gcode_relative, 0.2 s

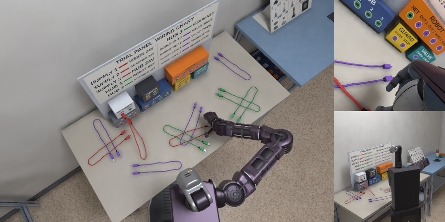R 471 -170 72, 7 -3 -100, 96 29 6, 17, tips 13 19 104, 13 60 105, 5 36 62, -8 34 56, -18 33 50. Base. Camera 41 89 1322, 38 -3 -92, -9 -100 -1

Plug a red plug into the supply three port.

G91 G1 X-4.7 Y-17.8 Z-7.3 A1.7 B2.6 C-3.6 S16.8
